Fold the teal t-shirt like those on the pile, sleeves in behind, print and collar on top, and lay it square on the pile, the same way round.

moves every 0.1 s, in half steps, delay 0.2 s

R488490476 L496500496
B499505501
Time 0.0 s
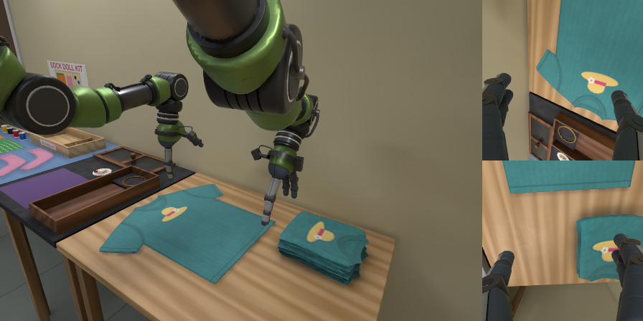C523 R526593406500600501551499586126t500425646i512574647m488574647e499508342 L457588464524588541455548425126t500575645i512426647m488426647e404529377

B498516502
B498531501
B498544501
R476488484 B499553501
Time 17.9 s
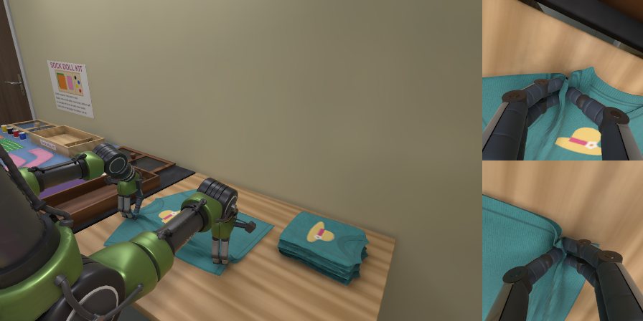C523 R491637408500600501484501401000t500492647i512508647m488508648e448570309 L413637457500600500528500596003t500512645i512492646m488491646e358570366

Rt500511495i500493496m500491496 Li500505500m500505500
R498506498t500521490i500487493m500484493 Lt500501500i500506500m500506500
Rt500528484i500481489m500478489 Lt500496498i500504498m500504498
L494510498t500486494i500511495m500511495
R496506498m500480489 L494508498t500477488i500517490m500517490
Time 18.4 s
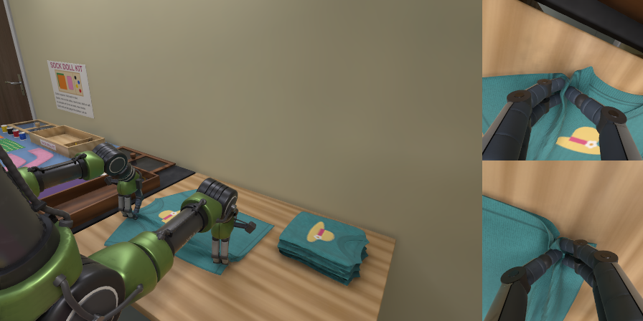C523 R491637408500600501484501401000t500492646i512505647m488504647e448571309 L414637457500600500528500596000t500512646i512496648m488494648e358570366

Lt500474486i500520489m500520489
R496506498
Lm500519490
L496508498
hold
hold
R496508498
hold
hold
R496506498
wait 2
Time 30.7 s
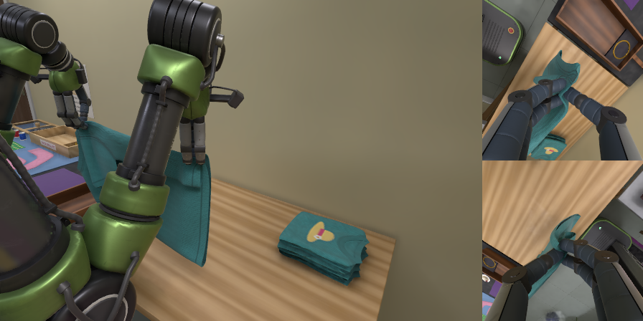C523 R480552378498599516511516402000t500493645i512505647m488504647e451570308 L401552428501599516506484599000t500509645i512497646m488496646e361570362

R525522546498508500500 L525522546498506500500
R525522546498508498500 L523522548498506500500
R523524544498508498500 L523524546498506498500
R520524542498506498500 L520526542498506498500
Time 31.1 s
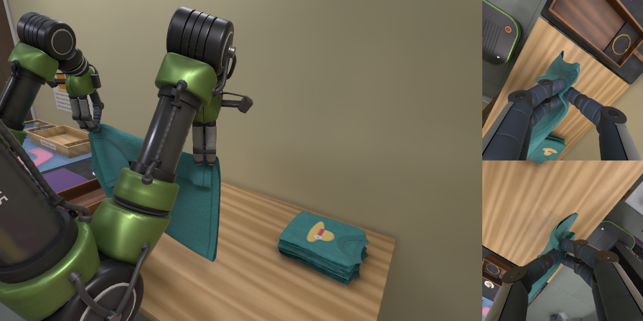C523 R484556386498599515508515401000t500493645i512505647m488504647e453569311 L405555435501599515508485599000t500509645i512497646m488496646e362569365

R520528540498506498500 L520528540498506500500
R518528538496506498500 L518530538498506500500
R518532538496508500500 L518532536496508500500
R518532538496508500500 L518534536496508500500
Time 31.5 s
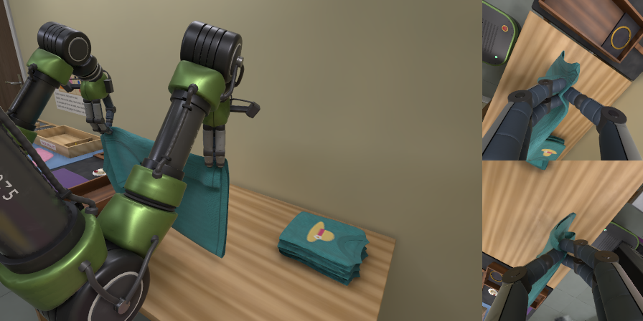C523 R488560393500599513504513401000t500493645i512505647m488504647e454568314 L410559442501599513512487598000t500509645i512497646m488496646e363568368

R518536536496508500500 L518536538496508500500
R518536536496508498500 L518536538496508500500
R518538536496508498500 L518538538496508500500
R518538538496508498500 L518538536496508500500
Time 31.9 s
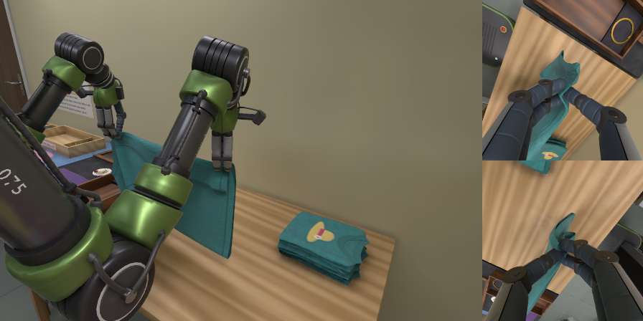C523 R492565399500599510500510401000t500493645i512505647m488504647e455568316 L413565448501599510516490598000t500509645i512497646m488496646e364567370

R518538538496506500500 L518540538496506500500
R520538538496506500500 L518538538496506500500
R520538538496506500500 L518540540496506500500
R520538540496506500500 L520538538
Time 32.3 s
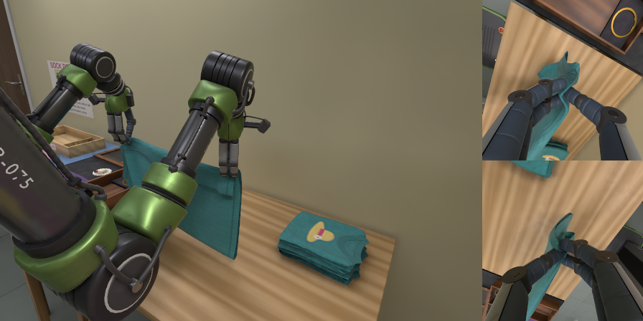C523 R495571405500600508496508400000t500493645i512505647m488504647e455567319 L417571455501600508520492598000t500509645i512497646m488496646e365566373

R518538540 L520538540498504500500
R520538540498504498500 L520538540498504500500
R520538540498504498500 L520540540496504500500
R520538540496504498500 L520540540
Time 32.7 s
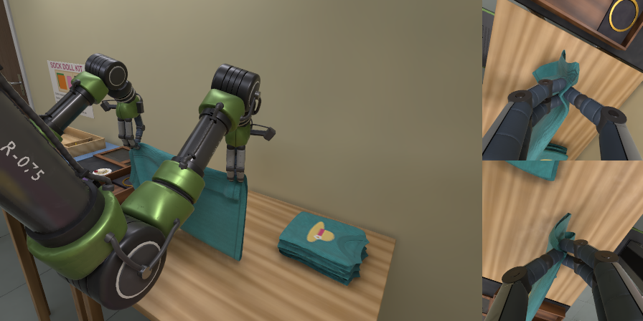C523 R499577412500600505493505400000t500493645i512505647m488504647e457565322 L421577461501600506523494597000t500509645i512497647m488496646e367564376

R520538540498504500500 L520540540498504500500
R520538540498504500500 L520540540498504500500
R520540540498504500500 L520540540498504500500
R522540540498504500500 L520540540
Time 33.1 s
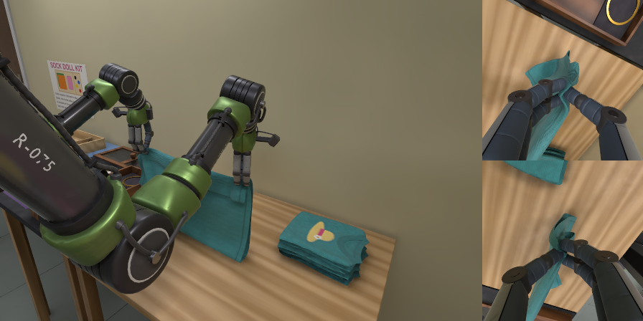C523 R503584419500600503490503401000t500493645i512505647m488504647e459563326 L425583468500600503525497597000t500509645i512497647m488496646e369562380

R520540542498504500500 L520540542498502500500
R520540542498504500500 L520540542498502500500
R520538540498504498500 L520538540
R520536538 L518538538498502500500
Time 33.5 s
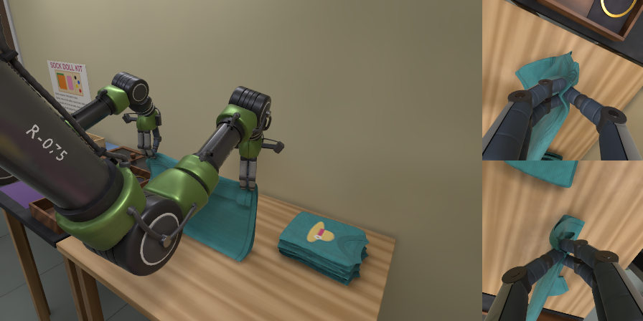C523 R507590425500600502488502401000t500493645i512505647m488504647e461560330 L429590475500600502527498596000t500509645i512497647m488496646e372559385

R518534534498502498500 L518534534
R516530530 L514532530
R512528526 L512528526500502498500
R510524522500502500500 L510524524
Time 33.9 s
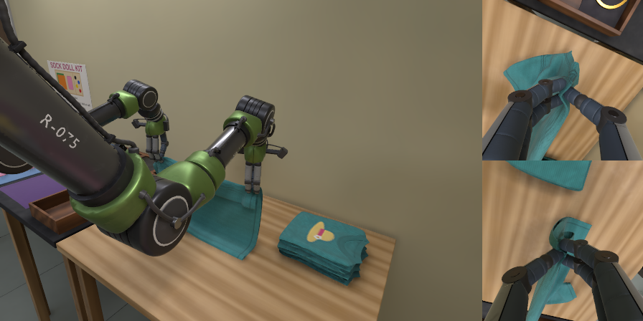C523 R511596432500600500486500401000t500493645i512505647m488504647e464556335 L432596481500600500528500596000t500509645i512497647m488496646e375555390

R508520520 L508518520
R506514516 L506512516
L504504512
R500504504 L500498506
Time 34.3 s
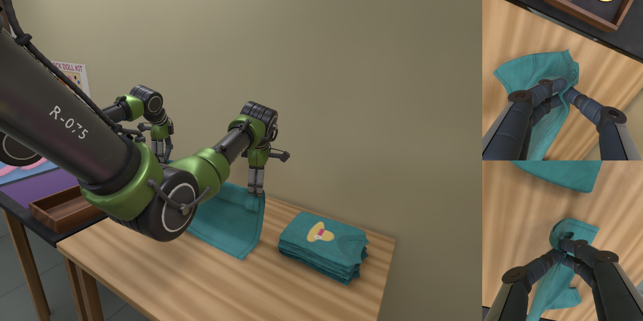C523 R513600436500600500485500401000t500493645i512505647m488504647e465553339 L435600485500600500528500596000t500509645i512497647m488496646e377552393

hold
hold
hold
hold
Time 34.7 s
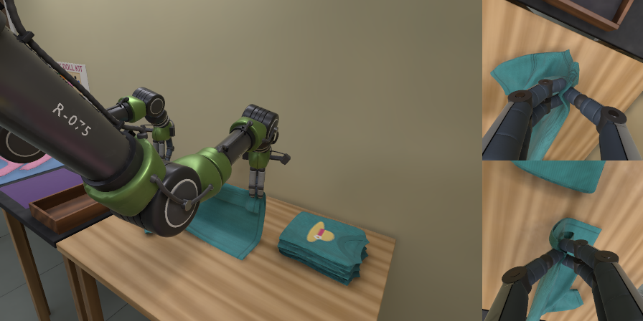C523 R514602437500600499485499401000t500493645i512505647m488504647e466552340 L435602486499600499528501596000t500509645i512497647m488496646e377551394

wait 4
R496490500 L498486504
R496488500 L498486502 B501500500
R494490496 L496486500 B502500500
R494492494 L494490496 B504500500
R492498490 L492494492 B505500500
